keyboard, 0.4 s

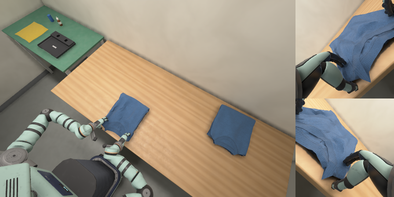R -157 1019 150, 8 99 12, 55 -14 82, 59, tips 13 4 105, 18 75 105, 3 75 105. L -330 1018 261, 8 99 12, -55 14 -82, 59, tips 13 -3 105, 18 -75 106, 4 -76 105. Base. Camera 1048, 1 90 43, 100 -1 0

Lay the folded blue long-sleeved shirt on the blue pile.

R> f11 L> f11 s1
